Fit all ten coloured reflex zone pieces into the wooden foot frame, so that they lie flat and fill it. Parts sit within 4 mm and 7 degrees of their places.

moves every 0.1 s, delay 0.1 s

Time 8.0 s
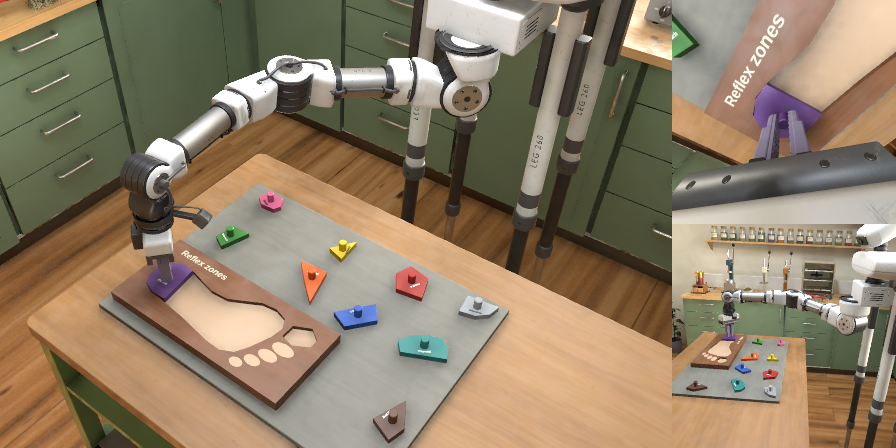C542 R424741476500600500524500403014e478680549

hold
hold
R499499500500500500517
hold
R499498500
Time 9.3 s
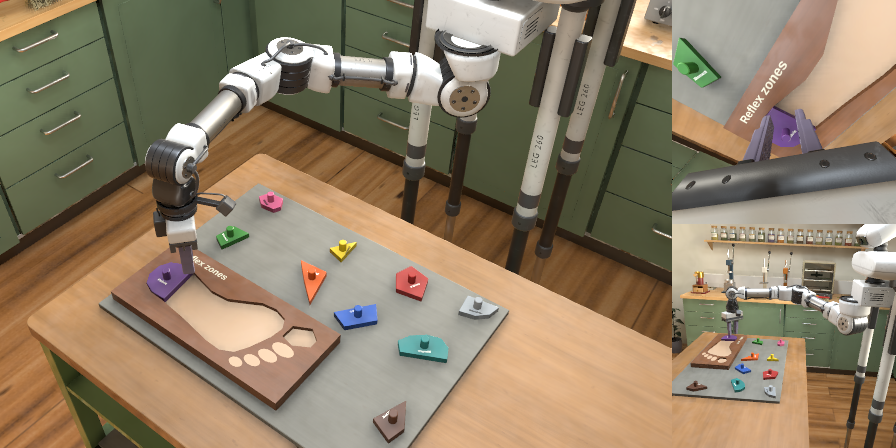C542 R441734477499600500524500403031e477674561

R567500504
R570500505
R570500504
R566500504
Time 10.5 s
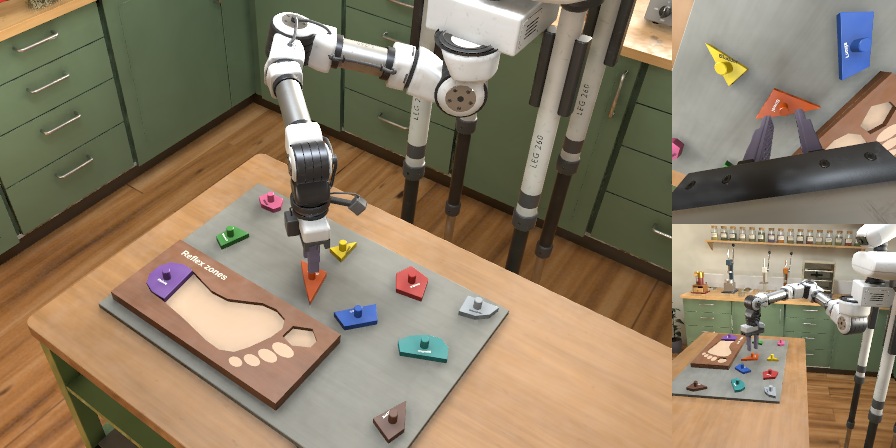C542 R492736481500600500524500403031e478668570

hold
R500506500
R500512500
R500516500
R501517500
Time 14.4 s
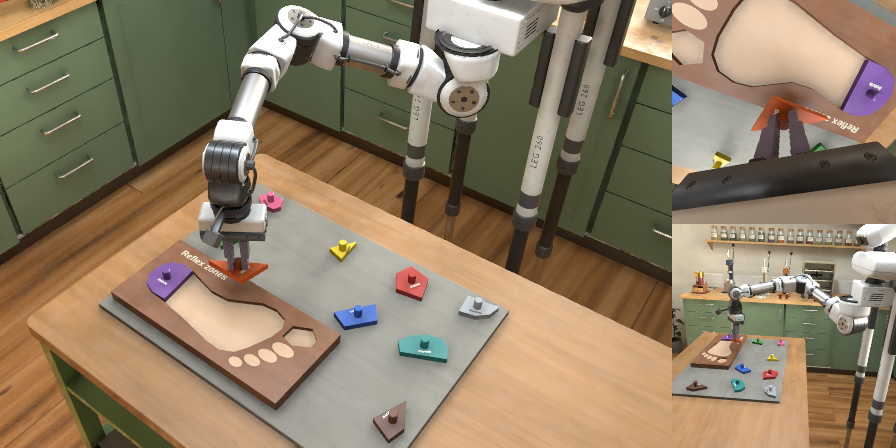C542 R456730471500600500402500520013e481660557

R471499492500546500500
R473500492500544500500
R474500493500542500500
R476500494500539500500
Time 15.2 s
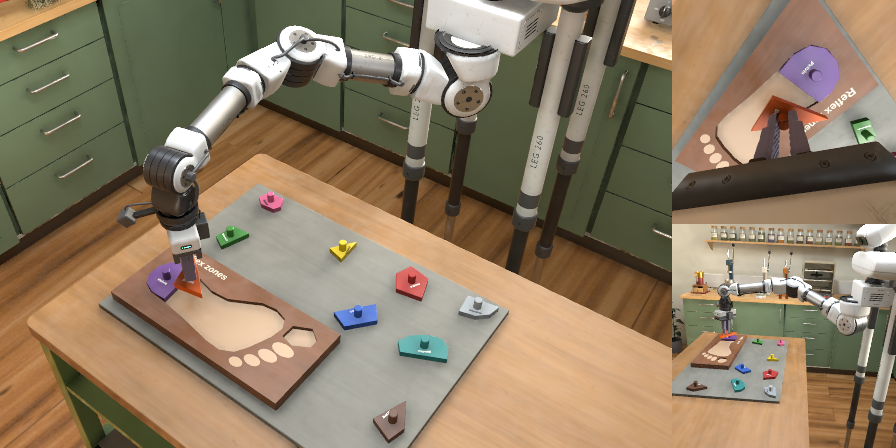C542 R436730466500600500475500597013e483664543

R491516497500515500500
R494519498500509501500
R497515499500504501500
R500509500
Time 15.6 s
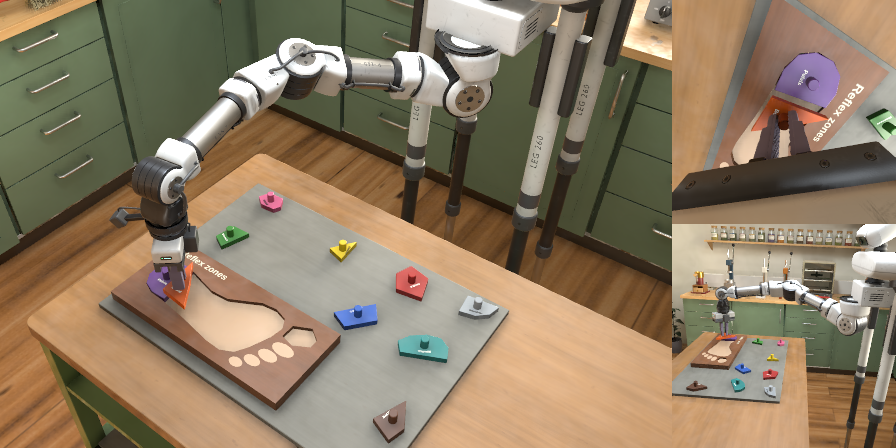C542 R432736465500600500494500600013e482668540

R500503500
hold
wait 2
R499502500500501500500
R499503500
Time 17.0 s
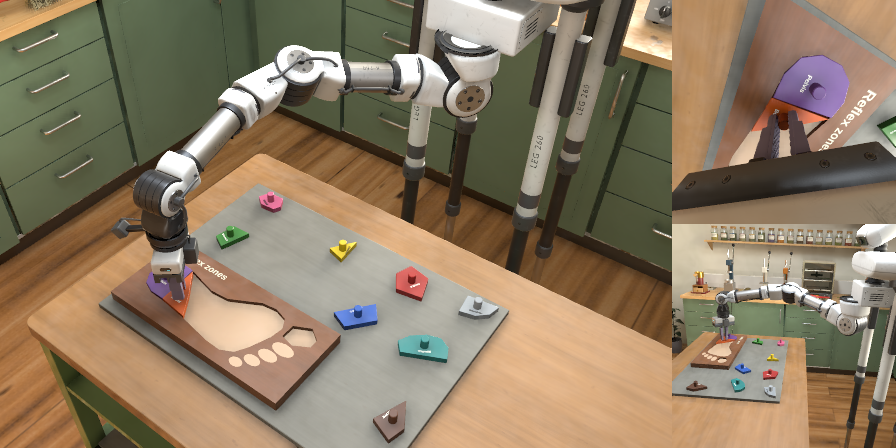C542 R432741465500600500494500600014e482670540

hold
R499500500500500500517
hold
R499499500
R500498500
R500494500
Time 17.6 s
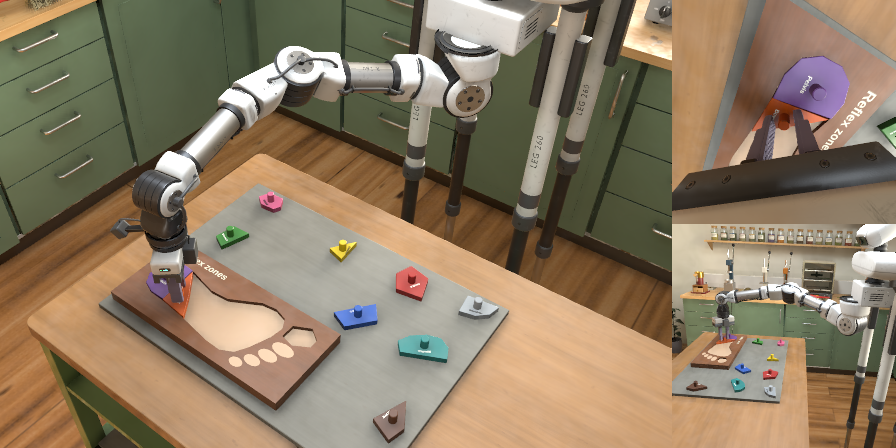C542 R432741465500600500494500600031e482670540

R501489500499500499500
R502484501
R505483502
R514488506
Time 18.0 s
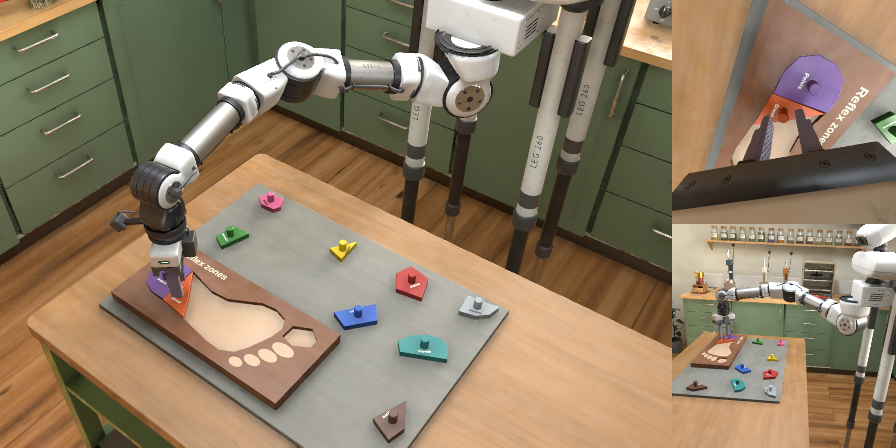C542 R432735466501600499494501600030e482667541

R525495511
R537499518
R547500522e498483543
R556500527e496493549
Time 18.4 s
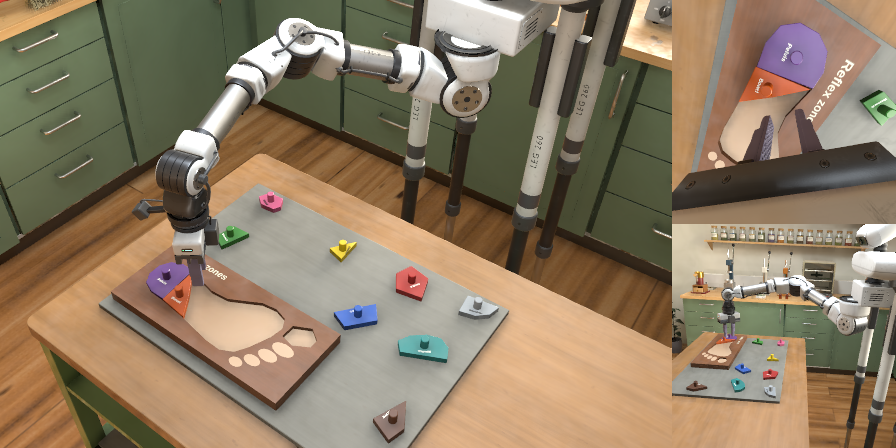C542 R446734472500600499494501600030e482659554

R562500529501500500500e496503550
R566500531e498505547
R567500531e500506542
R566500531e503500537
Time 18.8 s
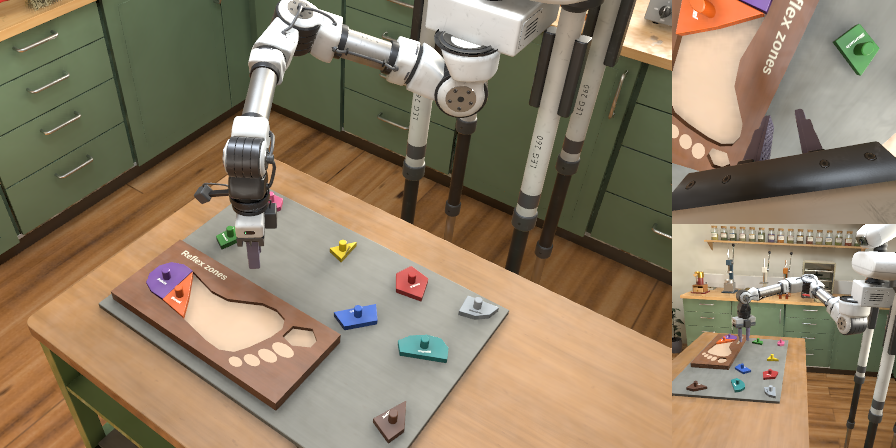C542 R472734484500600500494500600030e481660574

R565501530e501509532
R560500528e502506525
R554501525500500499500e503502520
R543502520e504496513
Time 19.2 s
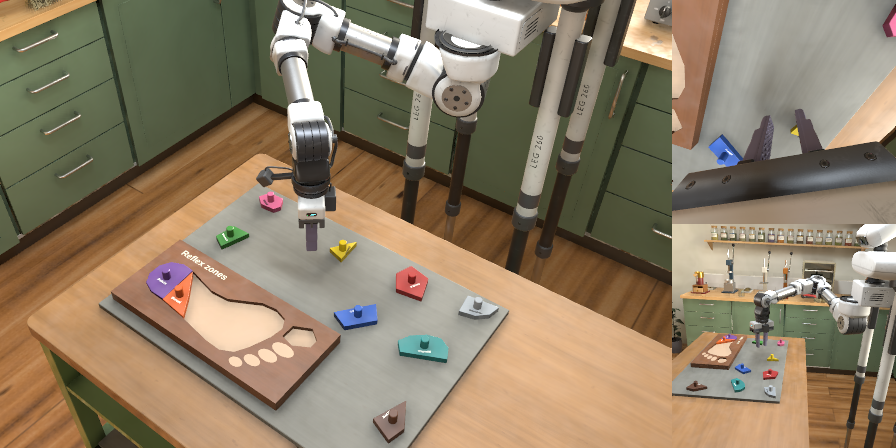C542 R497734496500600500494500600030e482661584

R533503515e503498508
R520505509
R510505504
R503504501
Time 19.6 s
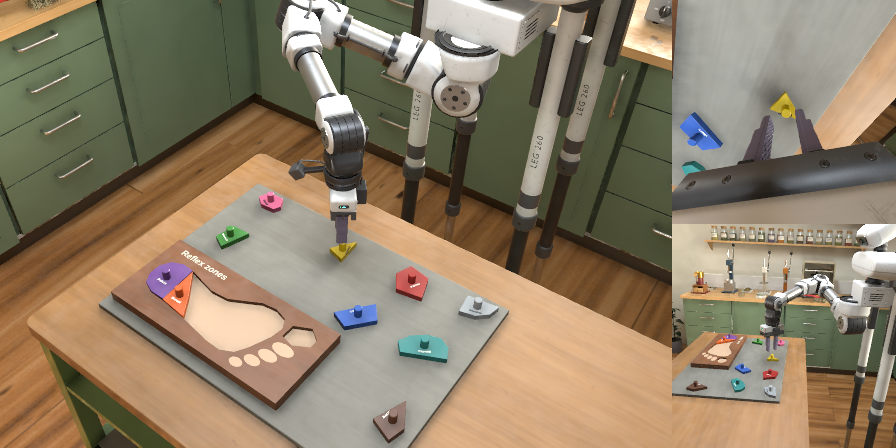C542 R506736500500600500494500600030e483661587

hold
hold
hold
R500505500500500501500
R500512500
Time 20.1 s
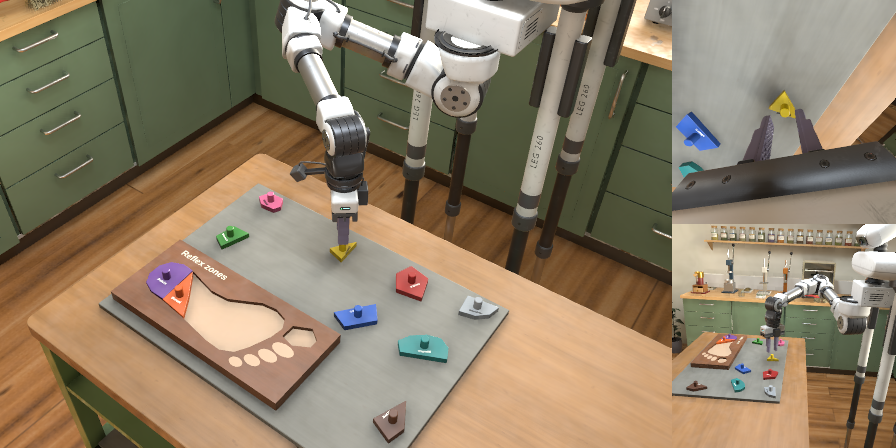C542 R506737500500600500494500600030e483661586

R500517500
R499518500
R499514500
R500510500
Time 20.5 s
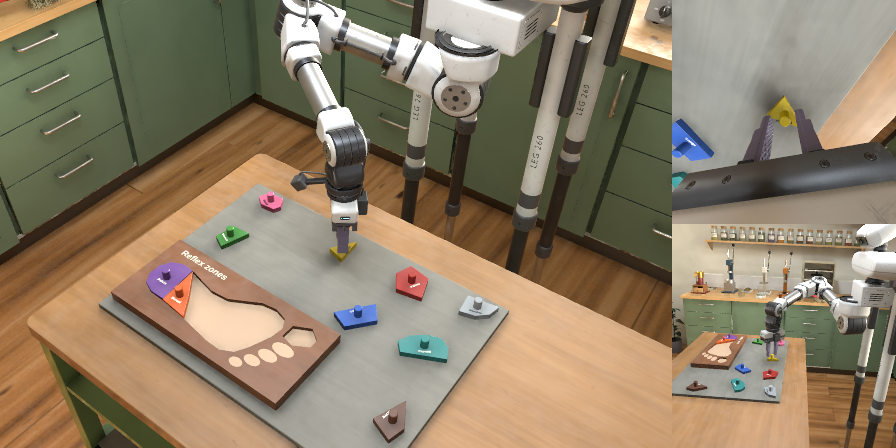C542 R506743500500600500494500600030e482664585

R500505500
hold
hold
R500500500500500500469
hold
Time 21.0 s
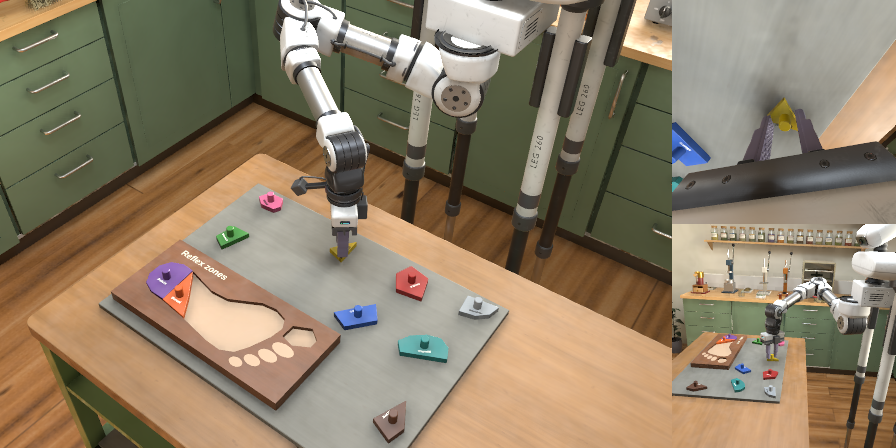C542 R506745500500600500494500600030e481664585

hold
hold
hold
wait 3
R498492500500499500500
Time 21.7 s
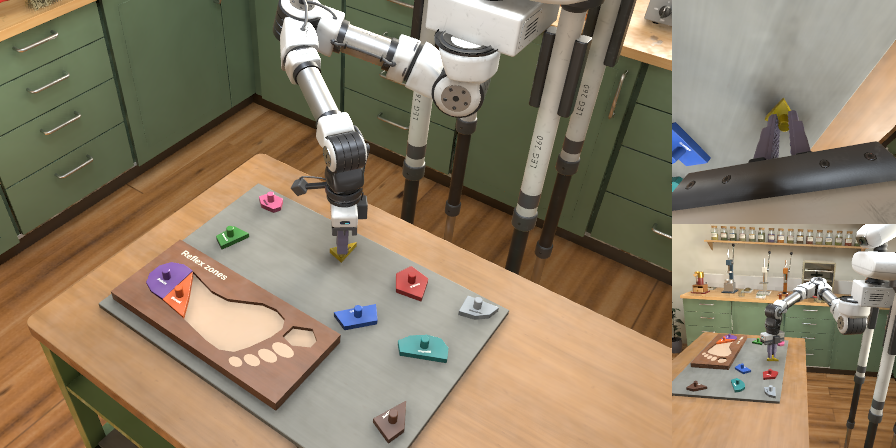C542 R506745500500600500494500600014e481664585

R494484498500497500500
R483474493500491500500
R472470487500485500500
R458472482500478500500
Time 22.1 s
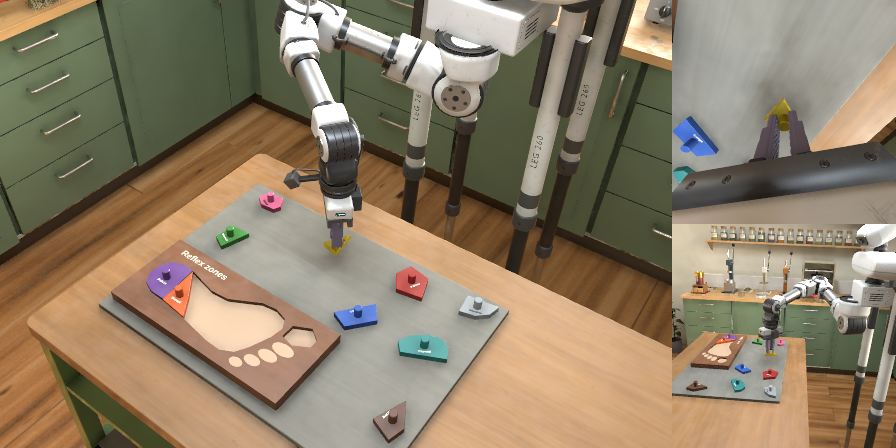C542 R500736498500600500483500598014e482662586

R447479478500472500500
R438488474500467501500
R433496471500464501500
R431500470500462501500
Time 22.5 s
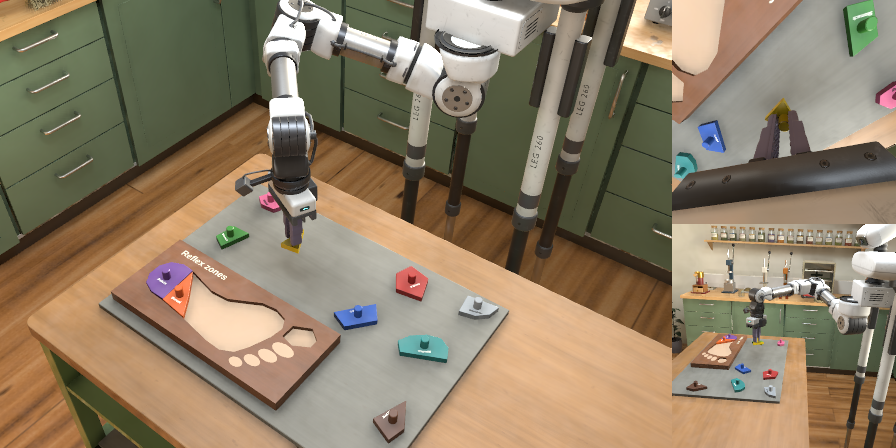C542 R476730487501600500442501582014e480666578

R431501470500462501500
R435501472500465502500
R440503475500468502500
R450509479500473501500
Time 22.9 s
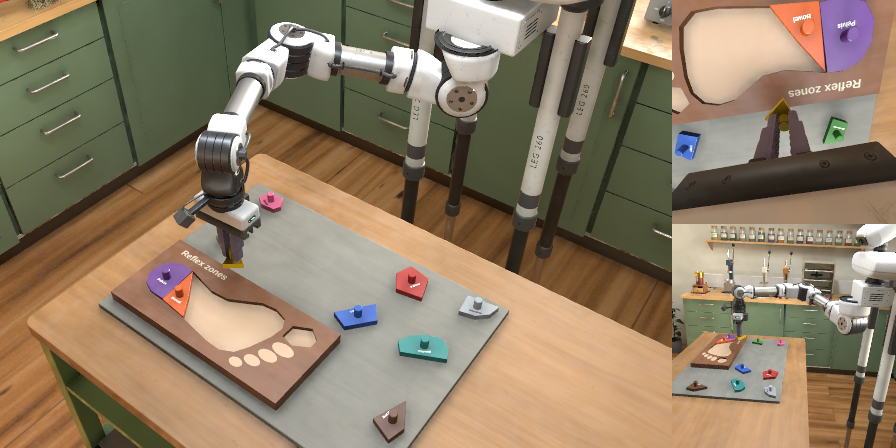C542 R450730476501600500411501545014e477672562

R461516484500479501500
R476519490499487501500
R488516495499493501500
R496510498
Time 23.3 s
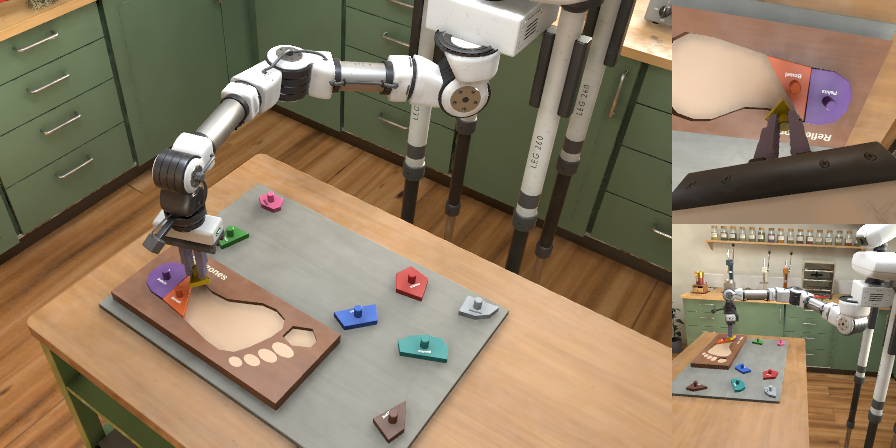C542 R439736471501600500403501525014e477678554

hold
hold
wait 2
R501500499
R502501498
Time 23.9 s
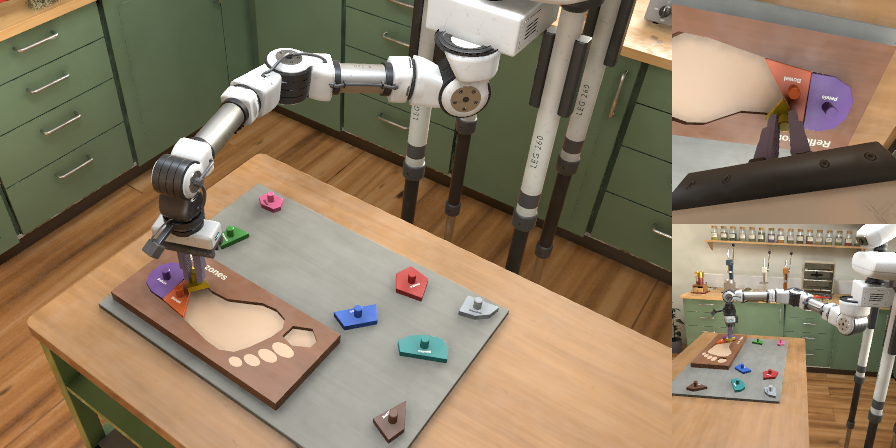C542 R439737471500600500403500524014e477678553

R502502498
R501503499
R500504500
R499506500
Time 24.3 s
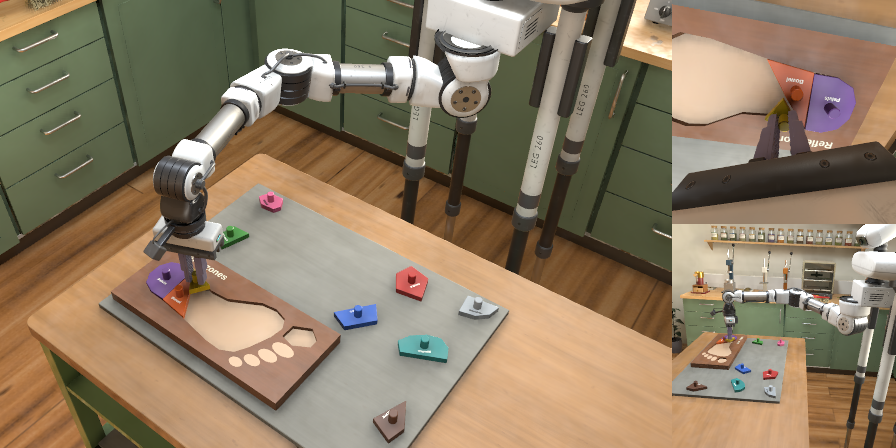C542 R439738470500600500403500524014e477679553

R499506501
R500506501
R500505501
R500504501
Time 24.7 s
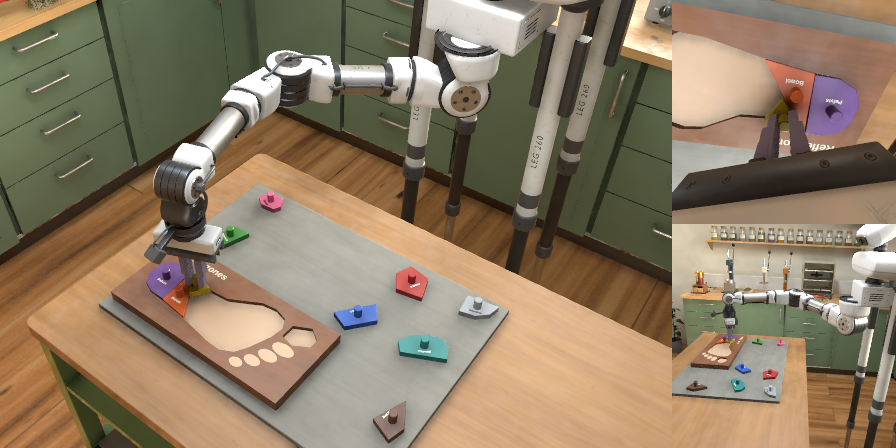C542 R439741471500600499403501524014e477680553

hold
hold
hold
R500499500500499500516
hold
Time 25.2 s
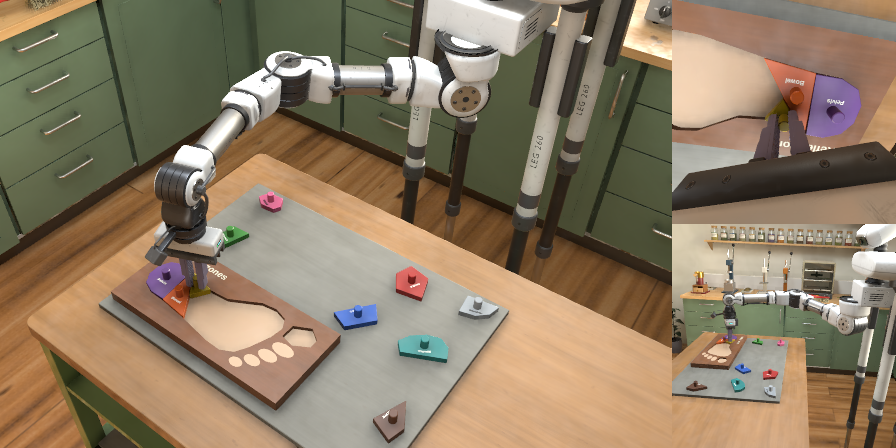C542 R439741471500600499403500524014e477680554

R500499500
R500498500
R500494500
R500489500501500501500
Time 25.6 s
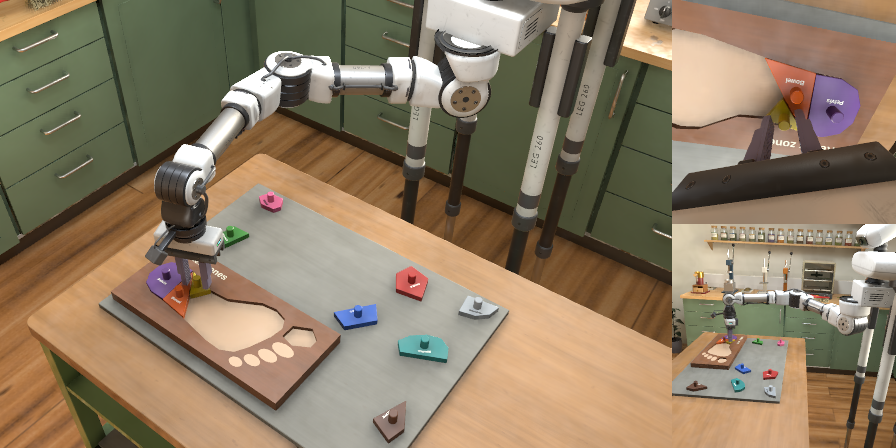C542 R439740471500600499403501523030e477680554

R501485501
R504483500
R512488501
R523494502
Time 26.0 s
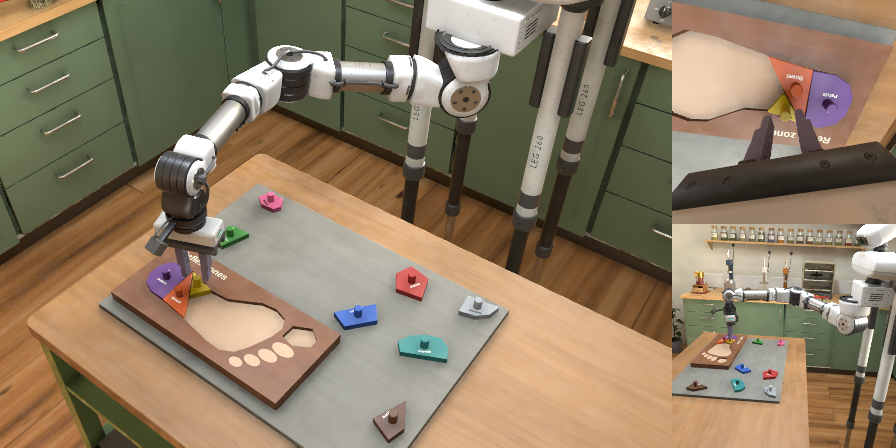C542 R441734471499600500403499523030e477676554

R534499503
R543500503
R552500504
R559500504e500496516
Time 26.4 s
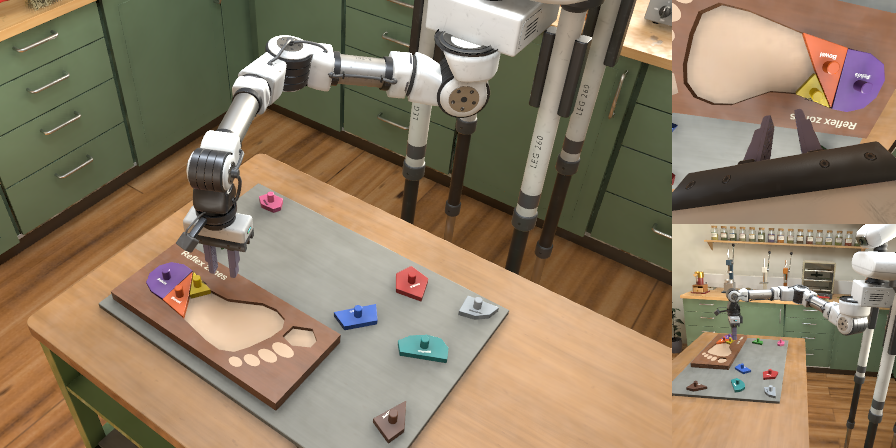C542 R458734473499600500403499523030e477674561

R565500505e500497513
R569500505
R572500505
R573500505
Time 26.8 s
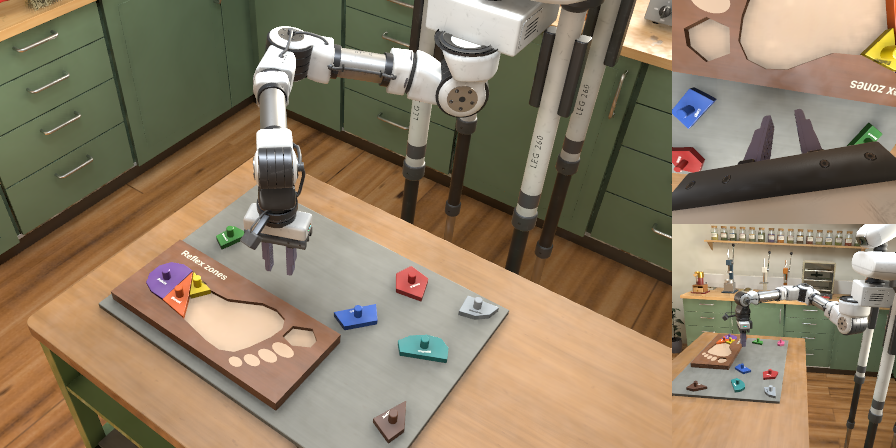C542 R485734475499600500403499523030e477672565

R573500505
R572500505
R569501505
R564501504
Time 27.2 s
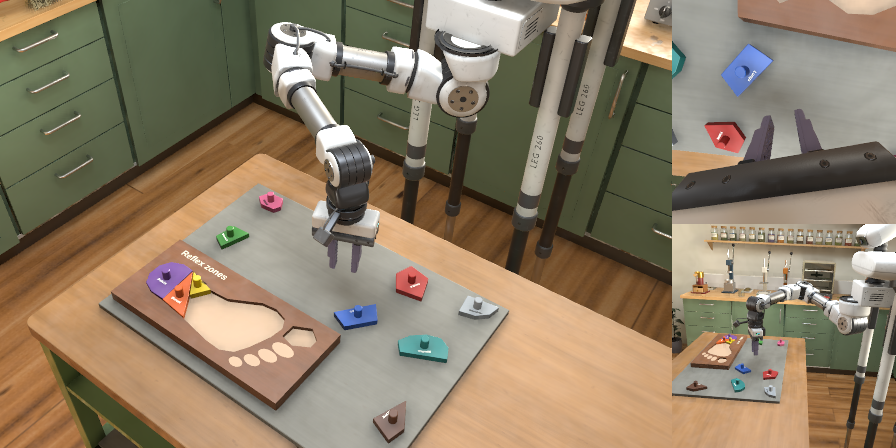C542 R514734477499600500403499524030e478668560

R557500503
R550500503
R540501503
R530503502
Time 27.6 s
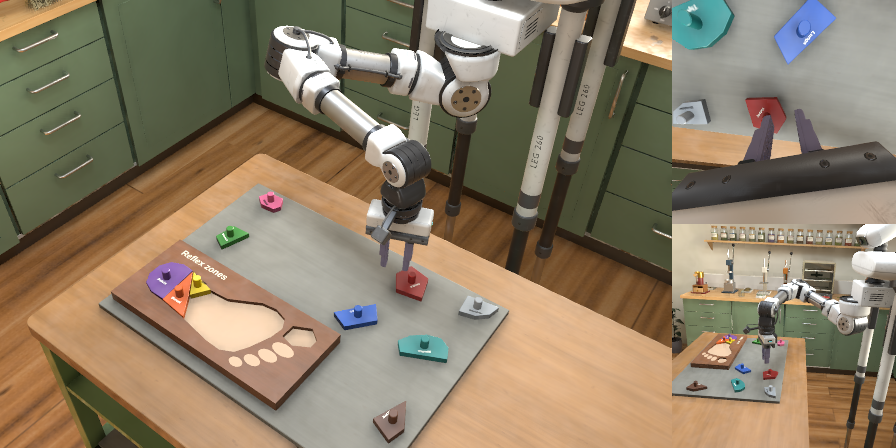C542 R534734479499600500403499524030e480665551

R518505501e501504488
R508506500
R503504500
hold
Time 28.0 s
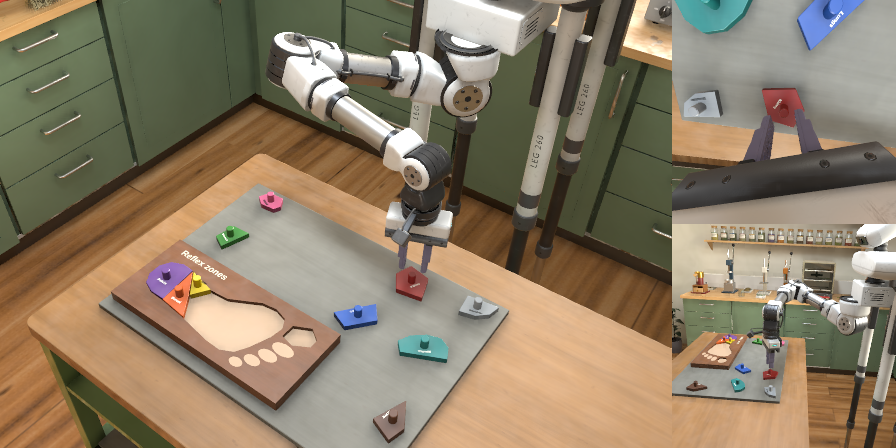C542 R539736479499600501403499524030e481667547

hold
hold
R499506500499500500500
R499512500499500499500
R500516500
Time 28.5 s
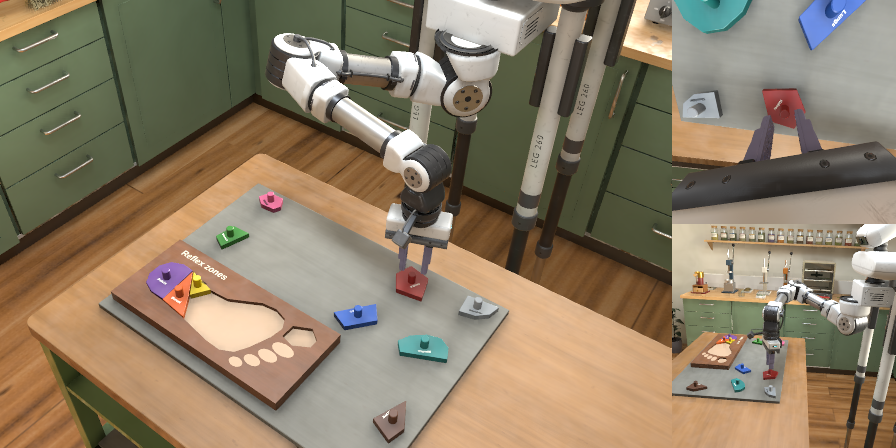C542 R539738479500600500403500523030e481667547

R500517500
R500515500
R499511500
R500505500
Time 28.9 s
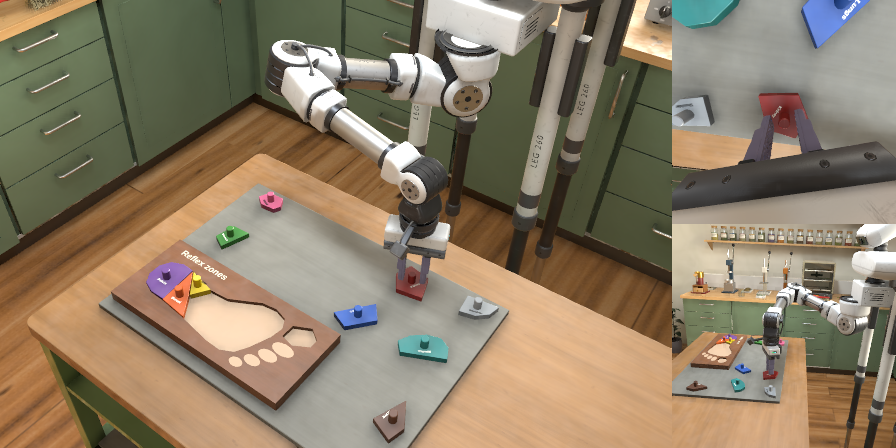C542 R539744479500600500403500523030e480671547

hold
R500500500
R500500500500500500470
hold
R500500500
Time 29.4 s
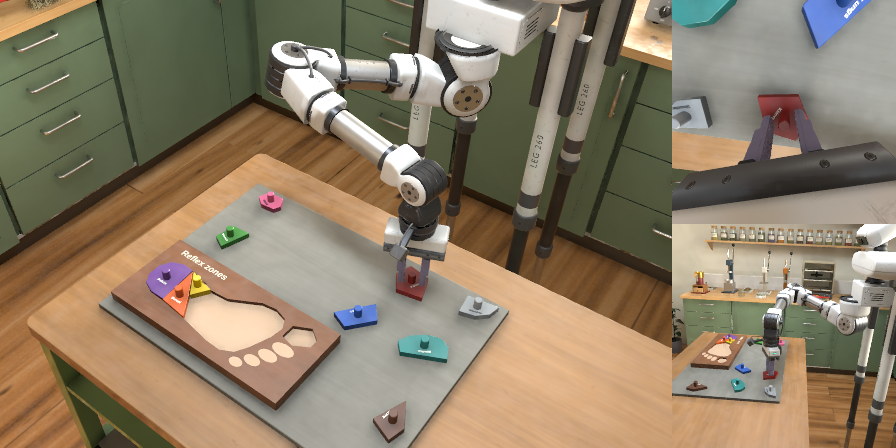C542 R539745479500600500403501523023e480671547

hold
hold
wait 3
R498492500
R495484499500502500500
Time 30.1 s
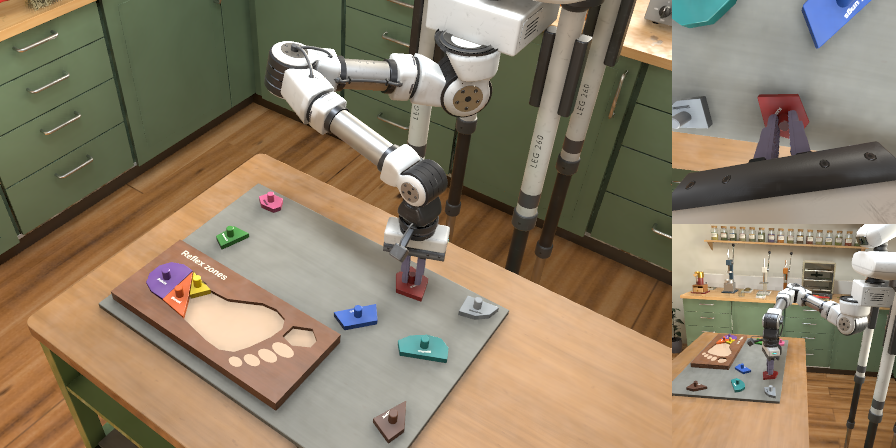C542 R539744479501600500403501523013e480671547

R485474497500505500500
R474469495500509500500
R461472493500514500500
R451479491500517500500
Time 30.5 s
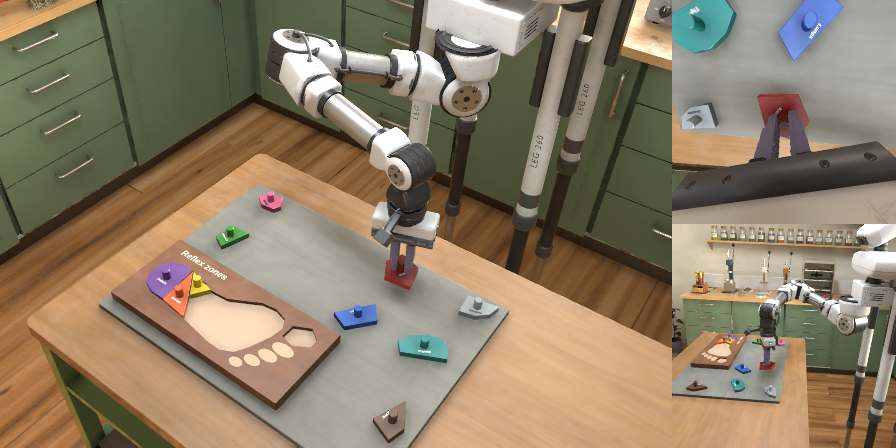C542 R529733477501600500406501535013e480666553

R441489488500521500500
R433495487500523500500
R427500486500525501500
R424500485500526501500
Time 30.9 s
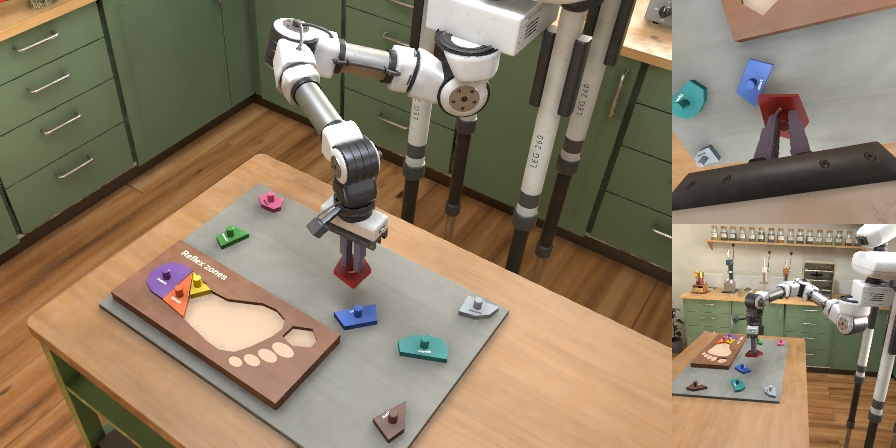C542 R503730472501600500422501562013e479665560

R423500485500527501500
R424500485499527500500
R426500485499526501500
R430500485500525501500
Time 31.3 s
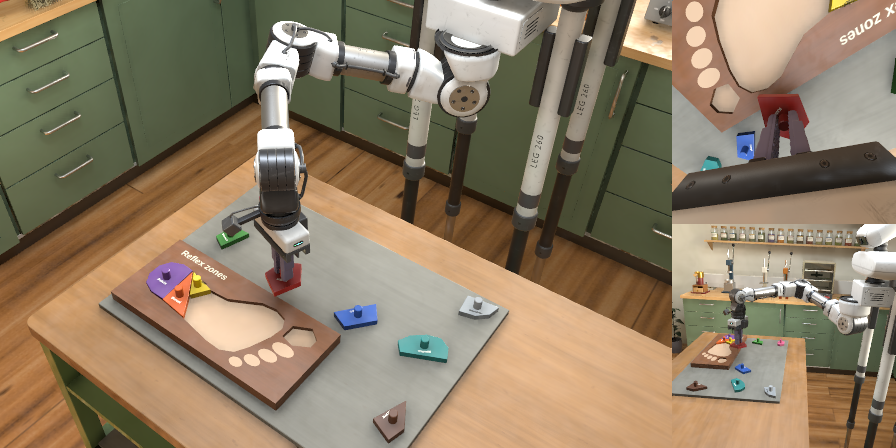C542 R472730466501600499450501587013e479667557

R437501487500522501500
R445503488500519500500
R455510490500516501500
R466516492500512501500
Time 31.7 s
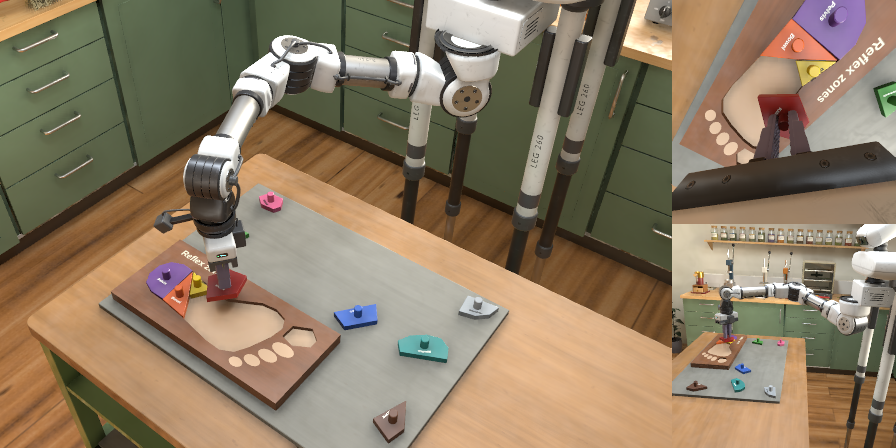C542 R449731461500600500476500597013e480671547

R480519495500507501500
R490516497
R497510498500501500500
hold
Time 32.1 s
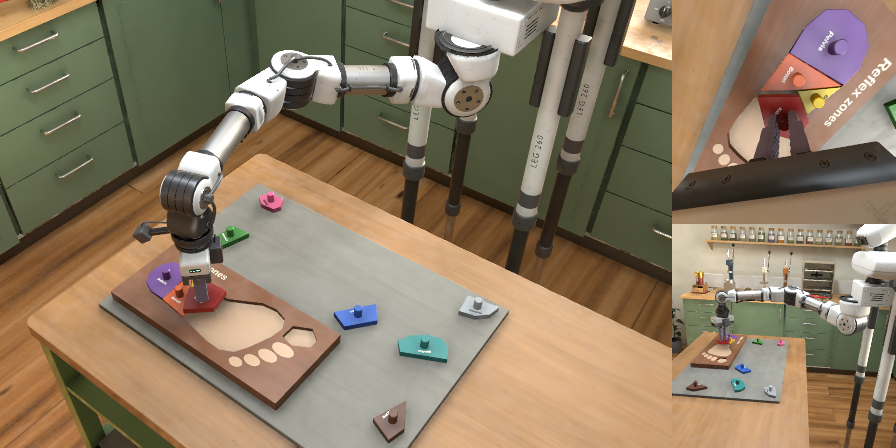C542 R443737460500600500483500599013e480675543

hold
R501500500
hold
R500501500
hold
R500502500
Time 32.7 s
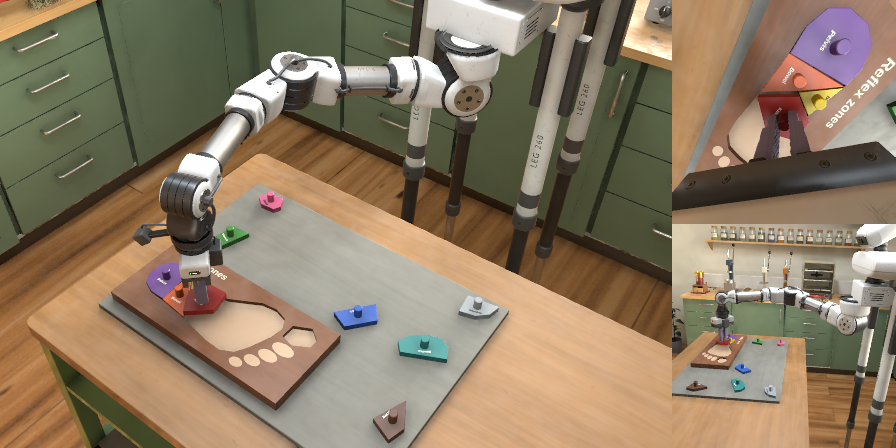C542 R444738460500600500483500599013e480675543

R500503500
R500505500
R500505500
R500506500
